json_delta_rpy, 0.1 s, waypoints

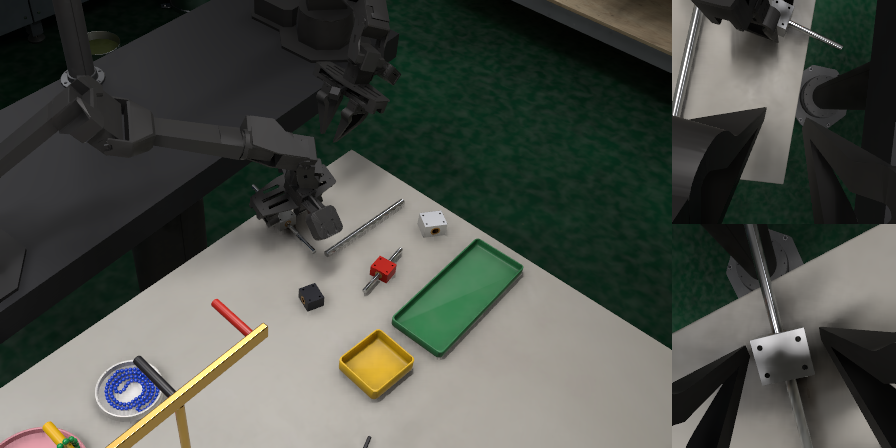R 355 -17 13, -27 9 -96, 27 96 1, 56. L 345 126 118, -6 -38 -92, -99 14 1, 30. Camera 976 -759 989, -40 58 -71, 79 61 6

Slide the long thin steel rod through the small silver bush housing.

{"right": {"position": {"x": 6.1, "y": -7.9, "z": 30.0}}, "left": {"position": {"x": 0.0, "y": 0.0, "z": -0.4}, "rotation": {"roll": -0.1, "pitch": -0.4, "yaw": 0.2}}}
